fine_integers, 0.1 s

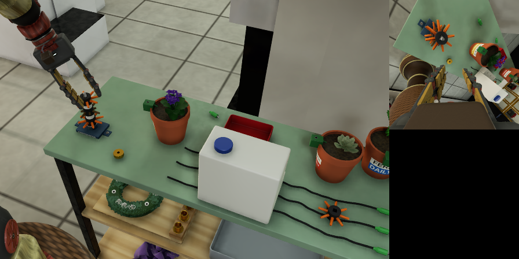R 525 222 210, 11 -43 -89, 71 -60 38, 48. Base. Camera -65 -453 914, 62 34 -70, 49 -87 1
52476,22166,20973,24604,10658,-1015,4768,0,0,0

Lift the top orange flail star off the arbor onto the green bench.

53341,23309,21291,26154,9256,-811,4767,-10,-1,0
